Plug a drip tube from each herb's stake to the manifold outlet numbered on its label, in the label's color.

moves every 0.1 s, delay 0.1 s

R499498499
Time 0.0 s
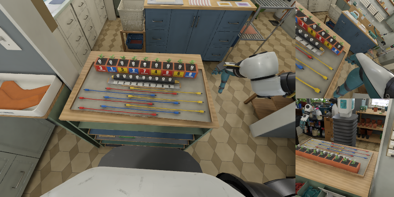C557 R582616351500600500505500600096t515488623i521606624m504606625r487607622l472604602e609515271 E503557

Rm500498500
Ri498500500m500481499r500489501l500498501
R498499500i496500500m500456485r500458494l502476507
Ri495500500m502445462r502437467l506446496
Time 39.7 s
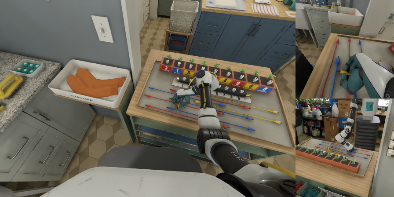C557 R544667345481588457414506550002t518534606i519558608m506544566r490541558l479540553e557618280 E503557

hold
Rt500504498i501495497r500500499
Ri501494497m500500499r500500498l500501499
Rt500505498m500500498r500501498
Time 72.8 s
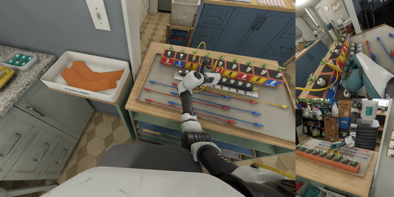C558 R593638383532546583592503462000t519539605i520549605m507543567r490540559l479539554e543621276 E503557

R500514499t500514493i502489494m500500497r500501498
R500517499
R499519500t500514493m500501498r500501499l500501499
R499521500i502489493
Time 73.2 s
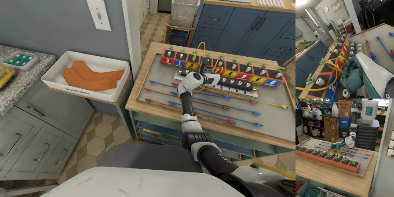C558 R594638384533545583592503462000t520539605i520549605m507544564r490541557l479540552e544622277 E503557

R500521500m500501499r499501499l500501499
R500518500r499501499l500501499
R499513500r500501499
R499509500r500502499
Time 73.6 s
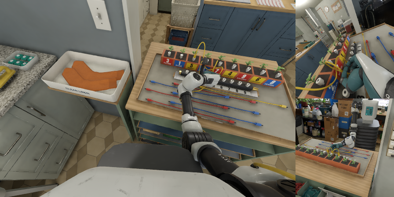C558 R594639384533545583592503462000t520539605i520549605m507545563r490542556l478542551e544621277 E503557

R499506500
R499505500
R499505501i502488493
Rt500514492
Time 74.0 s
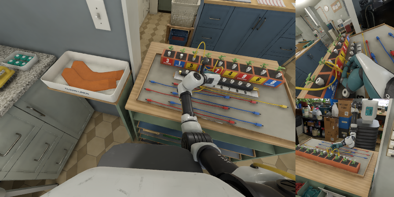C558 R593638383532546583592503462000t520539605i520549606m507545563r490543556l478542551e543622275 E503557

hold
R499505501t500515492
R499507500
R498510497
R498513497
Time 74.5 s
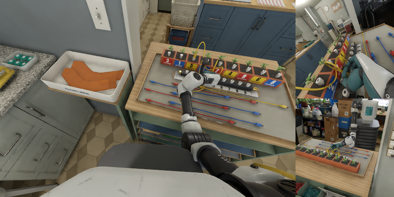C558 R593638383532546583592503462000t519539605i520549606m507545563r490543556l478542551e543622276 E503557

R499515498
R500517499
R500518499
R500514501
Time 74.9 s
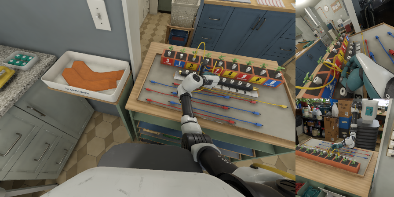C558 R593640382532545583592503462000t522540605i520549606m507545563r490543556l478542551e544622275 E503557

hold
hold
hold
R501509502
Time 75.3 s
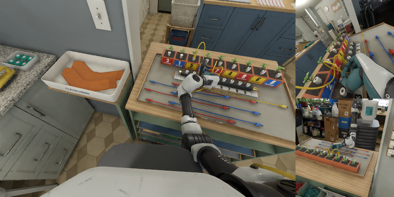C558 R593640383532545583592503462000t522540605i520549606m507545563r490543556l478542551e544622275 E503557

R501504503
R501500504
R500497505
R500497504
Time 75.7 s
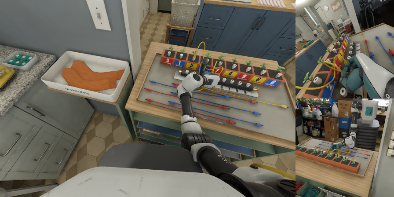C558 R593640382532546583592503462000t521540605i520549606m507545563r490543556l478542551e543622275 E503557

hold
hold
R500497503
R500495503t498509495i501494496m500500502r500499502l500499501
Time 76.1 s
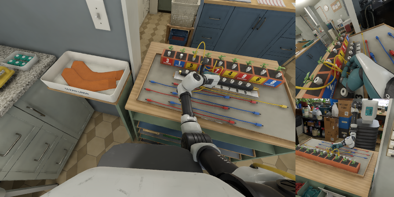C558 R593639382532547582592503462000t521540605i520549606m507545563r490543556l478542551e543622275 E503557

Rt497498499i499506500m500499506r500498505l501498505
R499497501t497490501i498515501m499499510r500496507l500499506
R497497496t499488502m499499509r500498507l501498507
R494496489499499500500
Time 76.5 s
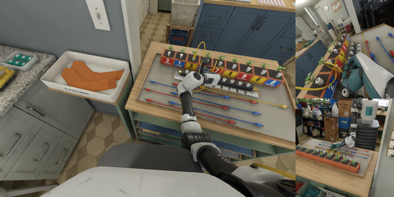C558 R593638382532547582592503462001t518535605i519559607m506543571r490540562l478540556e543622275 E503557

R492494482499497500500m500500502r500501503
R492493477498493499500t500499500r500500502
R494493479496486498500
R496494484493479497500
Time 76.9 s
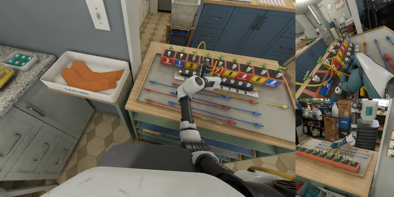C558 R589637375525549583595502470010t518529607i518564607m506543574r490540566l479539559e541626267 E503557

R497494487492476496500
R496495488492475496500
R496495489492475496500
R496495489492474496500
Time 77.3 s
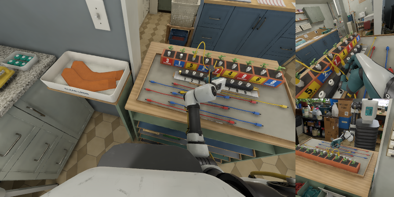C558 R587635369498558581600495505010t518529607i518565607m506543574r490540566l479539559e546630254 E503557

R496496490492474496500
R496496490492475497500
R495496491492475497500
R494497491492474496500
